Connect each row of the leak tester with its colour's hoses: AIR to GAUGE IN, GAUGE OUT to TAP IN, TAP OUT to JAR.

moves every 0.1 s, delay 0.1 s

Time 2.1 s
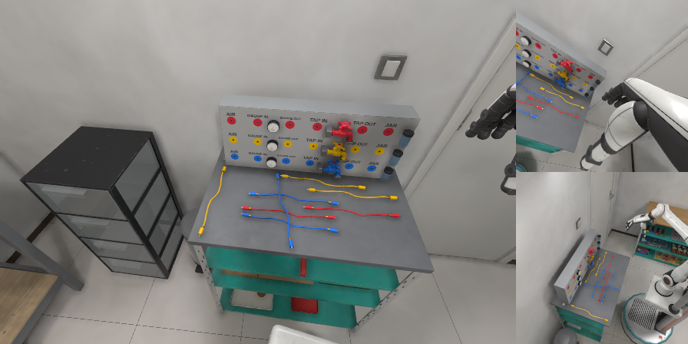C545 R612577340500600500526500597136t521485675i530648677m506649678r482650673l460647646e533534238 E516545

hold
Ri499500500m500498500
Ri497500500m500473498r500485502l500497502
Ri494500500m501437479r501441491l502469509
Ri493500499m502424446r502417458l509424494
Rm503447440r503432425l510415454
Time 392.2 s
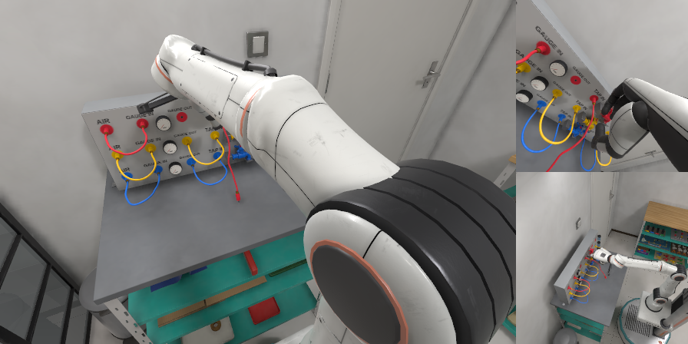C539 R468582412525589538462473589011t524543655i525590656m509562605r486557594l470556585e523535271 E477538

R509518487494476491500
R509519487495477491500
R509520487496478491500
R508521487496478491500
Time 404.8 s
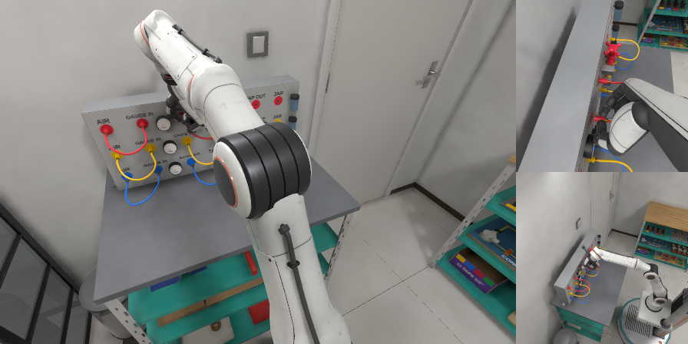C539 R437592426444578528583553521000t523552654i526579656m509564589r486561579l469559572e499547309 E477538

R498498500499503500500
R498498500499503500500
R499498501500502500500
R500499501500501500500
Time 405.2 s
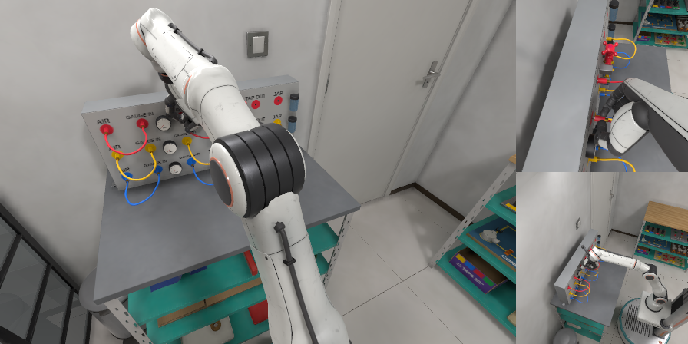C539 R436592426445578530583553516000t523552654i526579656m509564589r486561579l469559572e498548311 E477538

hold
hold
R500498501
R499497501
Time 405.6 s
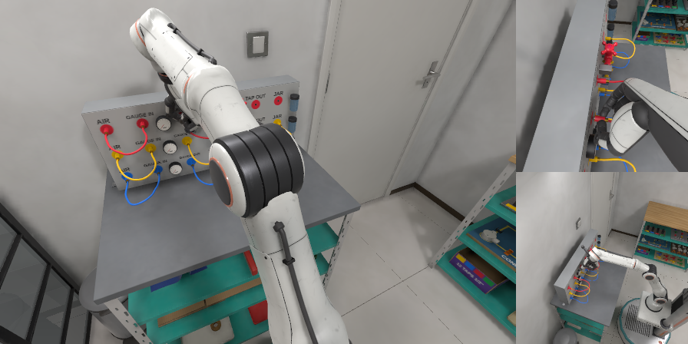C539 R436592426445578530583553516000t523552654i526579656m509564589r486561579l469559572e498548311 E477538

R499496501
hold
R499500501
R499502501
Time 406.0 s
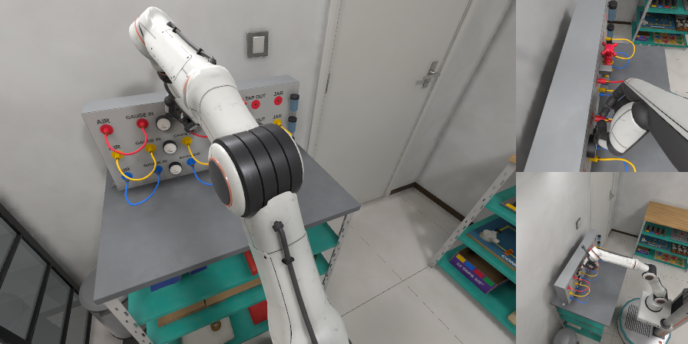C539 R436592426445578530584553516000t523552654i526579656m509564589r486561579l469559572e498548311 E477538

R499502501
hold
R499499502
R499497502
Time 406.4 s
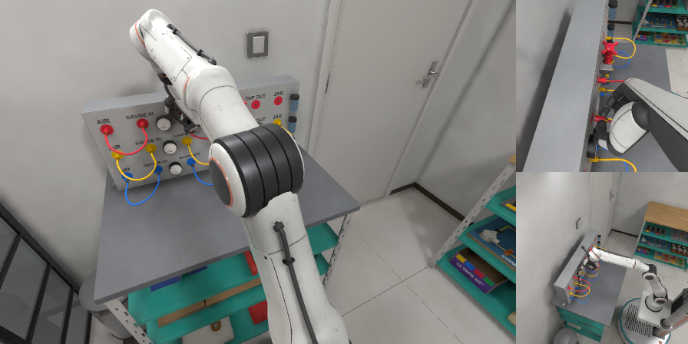C539 R436592426445578530583553516000t523552654i526579656m509564589r486561579l469559572e498548311 E477538

hold
R499498502
hold
hold
hold
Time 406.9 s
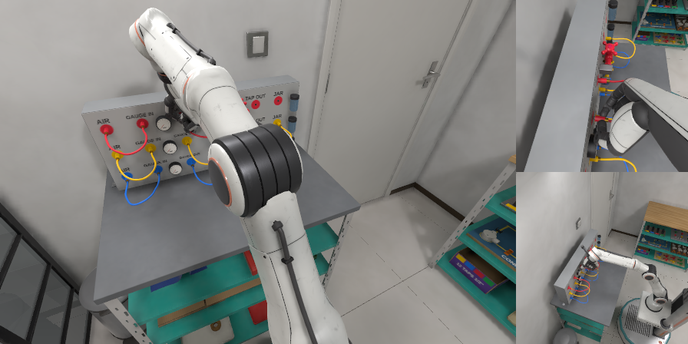C539 R436592426445578530584553516000t523552654i526579656m509564589r486561579l469559572e497549312 E477538

R499499503501499500500
R499499504502498500500
R499499505503498500500
R498498506501500500500
R496498507500501500500
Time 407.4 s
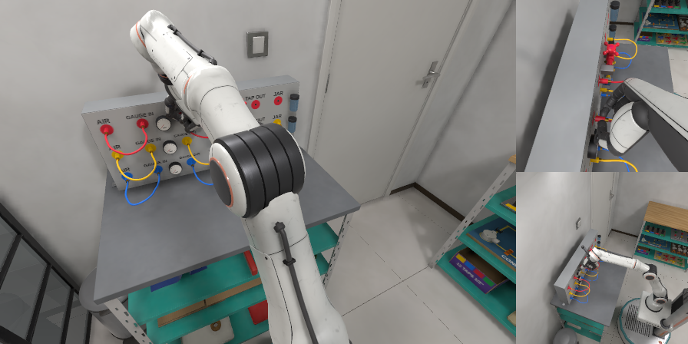C539 R435592428445577531583553517000t522552654i526579656m509564589r486561579l469559572e498548311 E477538

R495499508499502499500
R495500508
R496501508502497500500
R498500506503494501500
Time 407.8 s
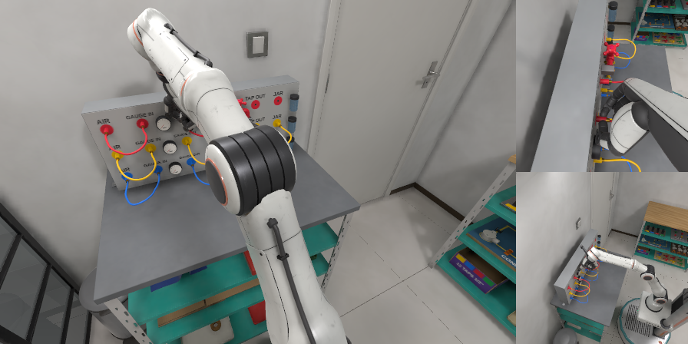C539 R435592429445577532584552516000t520553654i526579656m509564589r486561579l469559572e496550313 E477538

hold
hold
R500499501499497499500t508525486
R502499497498496499500t507521489i504480488m500499502r500499502l501500502
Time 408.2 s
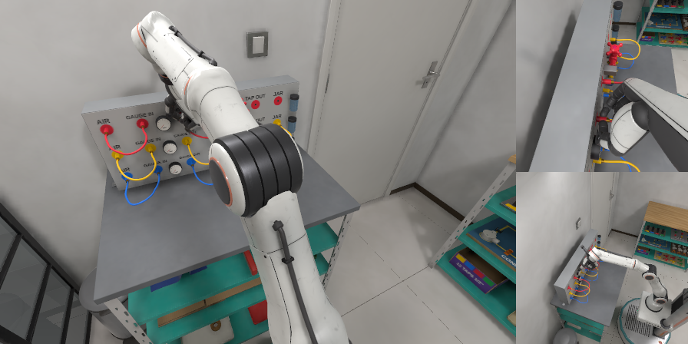C539 R435592429444577531583552520000t520552654i526579656m509564589r486561579l469559572e498548312 E477538

R502499497t505509496i501492496m500501506r500499505l501499504
R502499498499498500500t504499500i499504500m500496512r500499508l501499507
Rt503497500i499506500m500497510r500497511l501497509
Rt503497500i499506501m500500505
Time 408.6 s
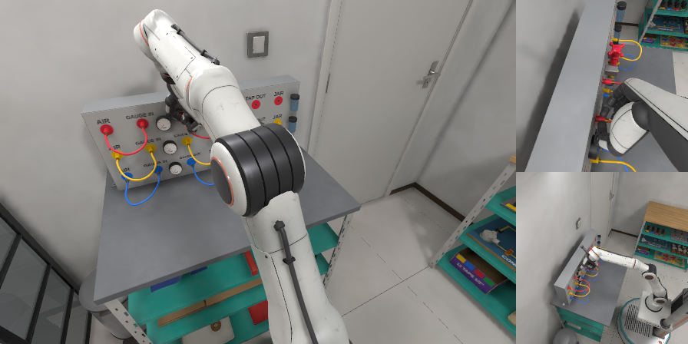C539 R436592428443577528582553522001t523550655i526583656m509560600r486559589l470557580e498548311 E477538

Rt502498500m500500503l501498504
R502498499i500501500m500500503r500500502l500500502
R505494496i500499500m500500503l500500501
R510488493t499501500m499501503
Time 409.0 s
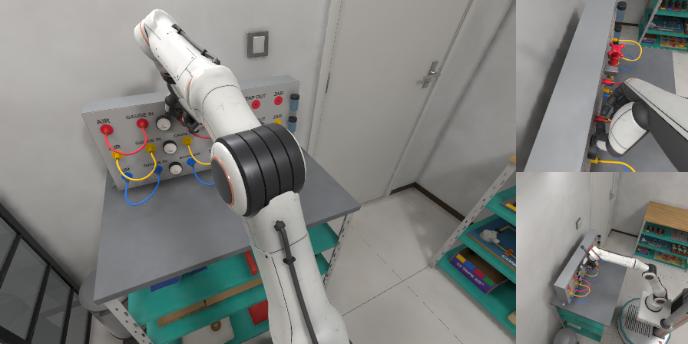C539 R436592427443578528582552522004t525548655i525586657m509561603r486557594l470555585e499548311 E477538

R517477488
R522470485t500499500i500501500
R524467484501500497500t500498500
R523472486503500493500
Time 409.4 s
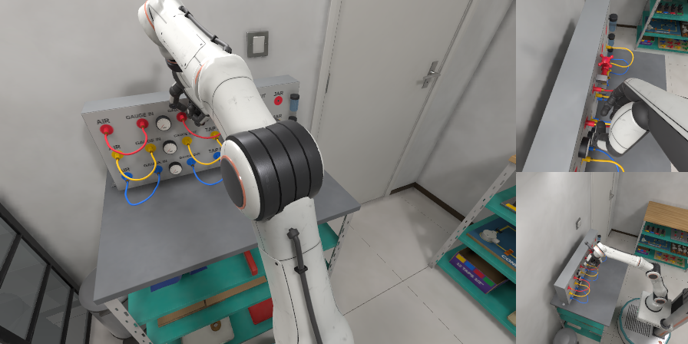C539 R445580422444578528583551523005t525547655i525586657m508562605r486557594l470555585e503544305 E477538

R516489493506500485500
R510507501509499477500
R505517505511499473500
R505517506513499472500
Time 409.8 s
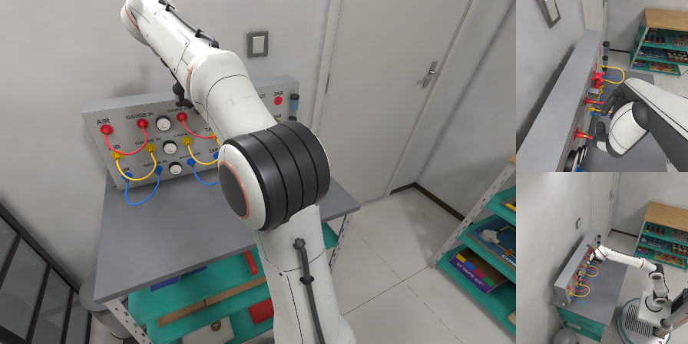C539 R451581422468587538593522529006t524546655i525587657m508562605r486557594l470555585e501543301 E477538

R504513506514499472500
R503510506514498472500
R504508506513498473500
R505507506513498474500
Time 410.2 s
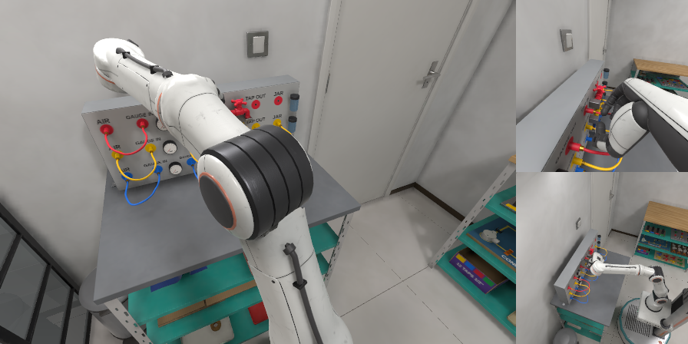C539 R455586426501584555592478532006t524546655i525587657m508562605r486557594l470555585e497544300 E477538

R505504505513498476500
R503502504512498478500
R503499504510498482500
R504500503508499486500
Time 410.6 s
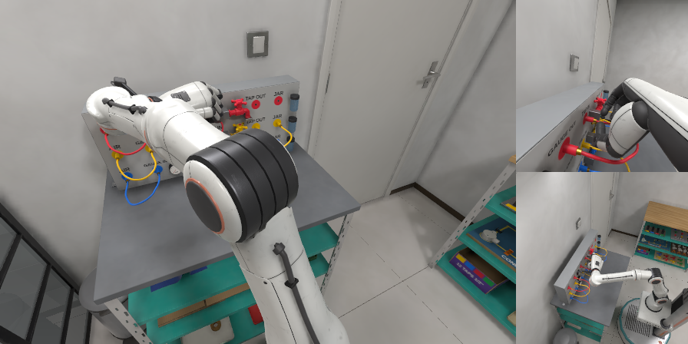C539 R458586428523569568579445529006t524546655i525587657m508562605r486557594l470555585e494545300 E477538

R505502503505499491500
R506505503503499495500
R505504502
R503501501501500499500
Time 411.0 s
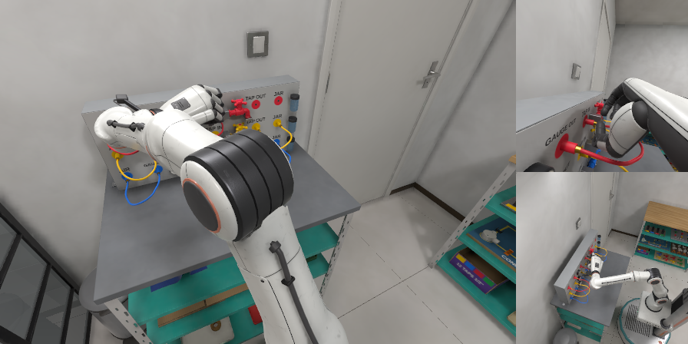C539 R460587430529563572573437526006t524546655i525587657m508562605r486557594l470555585e493545301 E477538

hold
hold
hold
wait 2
R502504506499500499500
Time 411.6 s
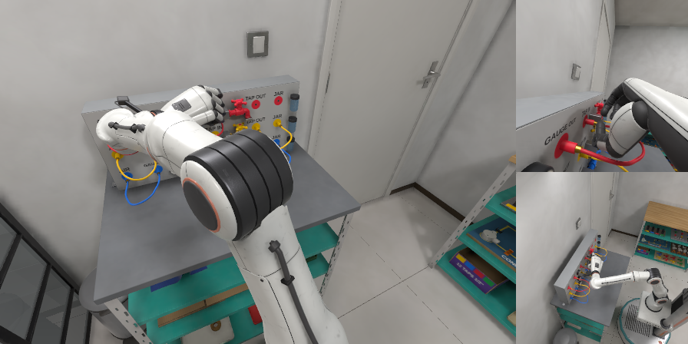C539 R460587430529563572573436526006t524546655i525587657m508562605r486557594l470555585e493546301 E477538

R504508512t500503500i500497500
R505509512499500499500t500505498i500495498m500500499r500500499l501500499
R506507507t500502500i500498500m501500500r500500501l501500500
R505505503t501504499i501495498m500500499r500500499l500500499
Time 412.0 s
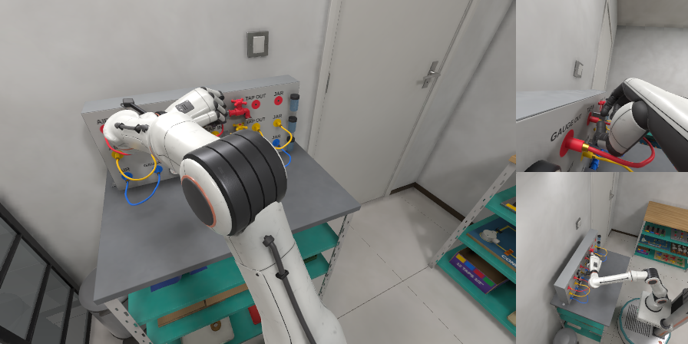C539 R462591435530564571572436527001t524550654i525584656m509561605r486557593l470555584e492547304 E477538

R504503502t500499501i500500501m500500501r500500501l500500501
Ri500501500
R501500500
Rt500502500i500497500
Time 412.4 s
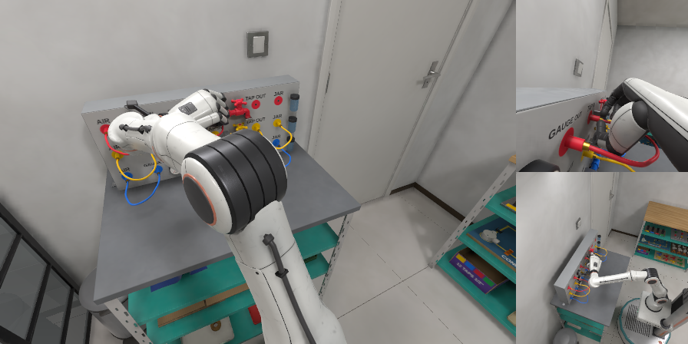C539 R463592436530564571572436527002t524549655i526584656m509561605r486557594l470555585e492547305 E477538

R501499499t500505500i500495500
Rt500505500
Rt500504500i501495500
Rt500499500i501495500
Rt501508495i502491495m500501498r500500498l500500498
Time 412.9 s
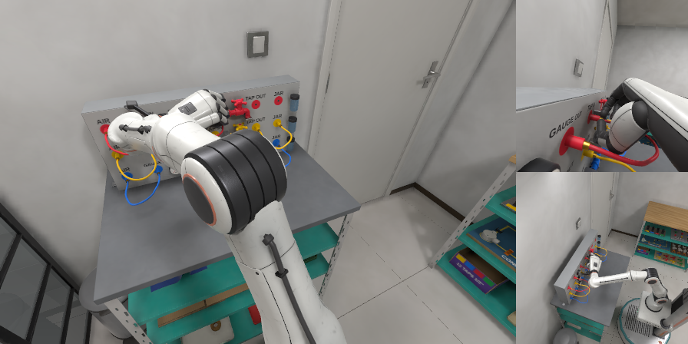C539 R463592435530564571572436527000t524553655i526580658m509561605r486557594l470555585e492547304 E477538

Rt502518489i503483488m500500496r500500496l501500496
Rt504527484i505476483m500500495r500500496l501501496
Ri503475482m500500495r500500496l501501496
R500501500t505527484i501474482m500500495r500500496l501501496
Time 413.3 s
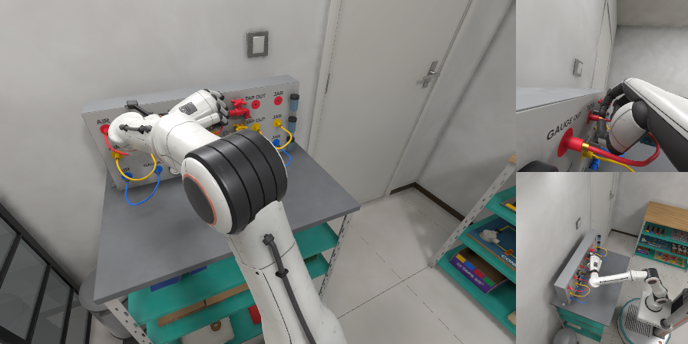C539 R463592436530563571572436527000t523553655i528579657m509562601r486557590l470556581e492547305 E477538

R501501500t505525486i504476484m500500496r500500496
R500500503t504521489i504479487m500500496r500501496l500501497
R499500505t504517491i504483490m500500496r500501496l500501497
R497501507t504515492i503484491m500500496r500501496l500501497
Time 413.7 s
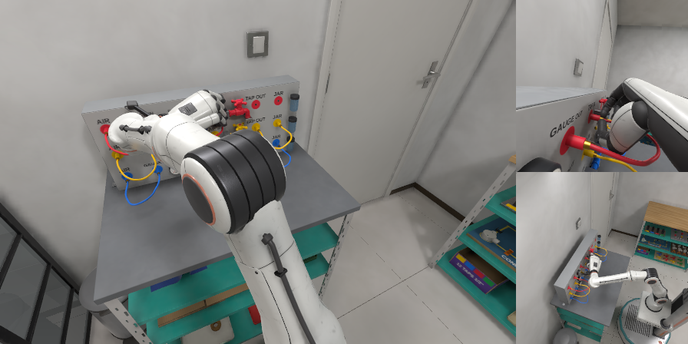C539 R463593436530564571572436527000t522554654i526579657m509562595r486557585l470557577e491548306 E477538

R497502509t505518491i504482490m500500496r499501496l500501497
R497501510t505520489i504480488m500501496r499501497l500501497
R496501510t506523488i504478487r499502498l500501498
Rt507525486i505476485m500502499l500501499
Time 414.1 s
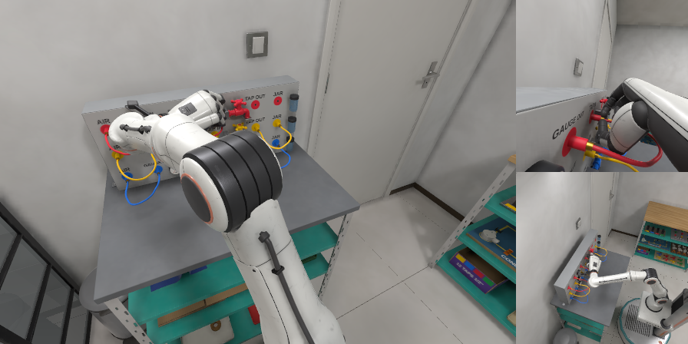C539 R462593437530563571572436526000t521554654i526579656m509563590r486558581l469559573e490549307 E477538

Rt507526485i505474484r500502499
Rr500502499
hold
R497501508i505475484
R499500503t506519490i504481489m500499503r500499502l501499502
R501499498t504507496i501493496m500499508r500499506l501497506
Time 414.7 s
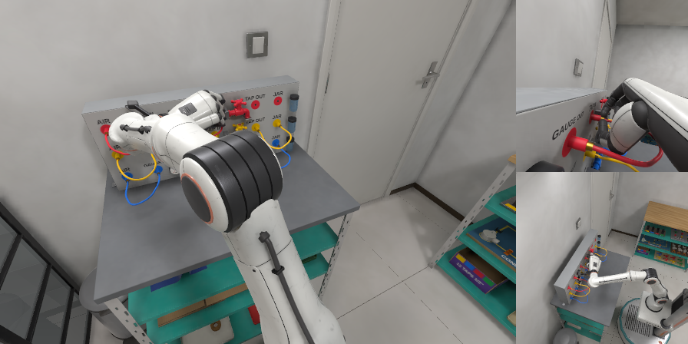C539 R462592437530563572572436526000t521554654i526579656m509564590r486561580l469559573e491548306 E477538

R501499497t503495500i499505500m500500510r500495510l502495509
Rt503494500i499507500m500499507r500497510l501498509
Rt503494501i499507501m500500503r500499507
Rt501497501i500503501m500500503r500500503l500500502
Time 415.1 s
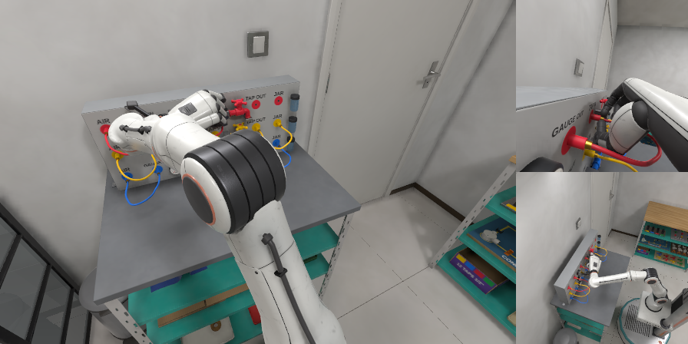C539 R462593436530563571572436527003t525549654i525585657m509562599r486557592l470556583e492548305 E477538

Ri500500501m500500503r500500502l500500502
R502498498i500499500m499500503
R500494494m499500503
R498489487
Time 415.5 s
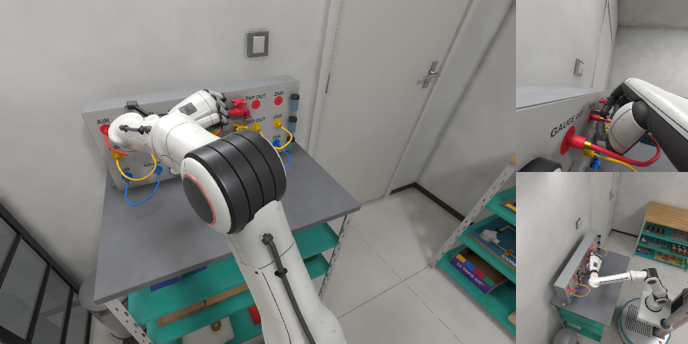C539 R462592435530564571572436527005t525548655i525586657m509562603r486557594l469556585e492547304 E477538

R496480479t500501500m500500502
R498473475498500501500t500499500i500501500m500500502
R509475487491499503500
R522481504484496505500m500500501
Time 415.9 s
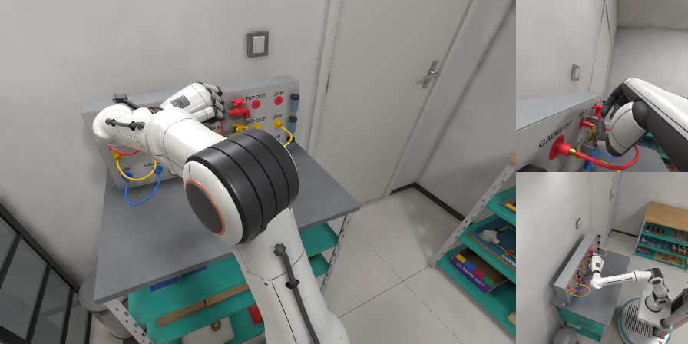C539 R462583427528567568572438531005t525547655i525587657m509562605r486557594l469556585e496543298 E477538

R532486522480491508500i500500499
R535487530479486512500
R532481532485483514500
R527473530493481515500
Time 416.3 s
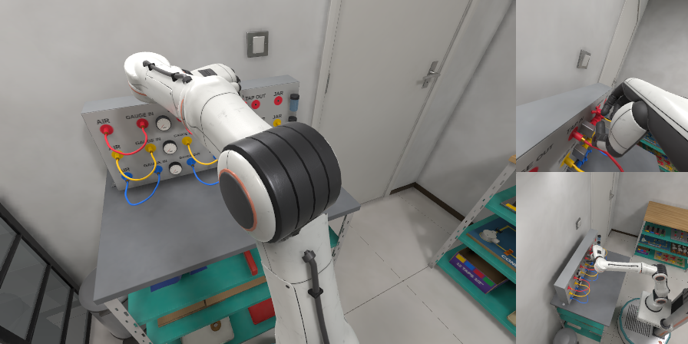C539 R473578438506587549572462558006t525547655i525587656m509562605r486557594l469556585e506540297 E477538

R525463526500481516500
R525454522506482516500
R526446517511484516500
R529444510514486516500
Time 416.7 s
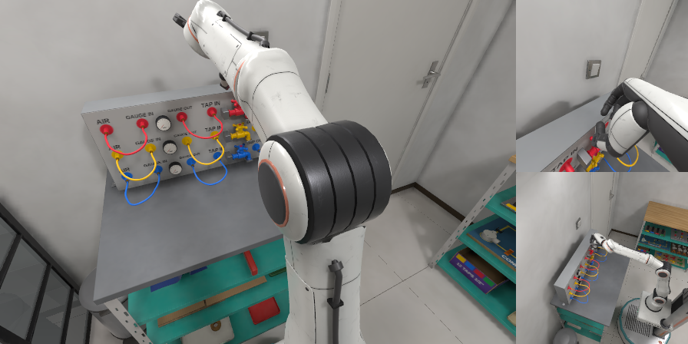C539 R481560448474583550561475575006t525547655i525587656m509562605r486557594l469556585e515538293 E477538

R529451501515490516500
R527473487512494517500
R523496476508497518500
R514521469501499517500
